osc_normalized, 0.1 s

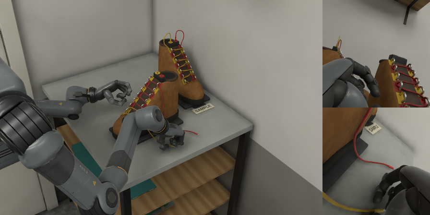R 601 -123 -1, -1 1 -100, 100 -5 -1, 5, tips 17 31 107, 25 61 109, 6 44 75, -13 40 66. L 570 101 112, 39 -86 -31, -82 -17 -55, 3, tips 17 -32 107, 25 -60 109, 6 -44 75, -13 -40 67. Base. Camera -100 -944 951, 51 64 -58, 78 -62 0

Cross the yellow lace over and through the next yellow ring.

[0.000, 0.000, 0.000, 0.000, 0.000, 0.000, 1.00, 0.000, 0.000, 0.000, 0.000, 0.000, 0.000, 0.000, 0.000, 0.000, 0.000, 0.000, 0.000, 0.000, 0.000, 0.000, 0.000, 0.000, 0.000, 0.93, 0.000, 0.000, 0.000, 0.000, 0.000, 0.000, 0.000, 0.000, 0.000, 0.000, 0.000, 0.000, 0.000, 0.000, 0.000]
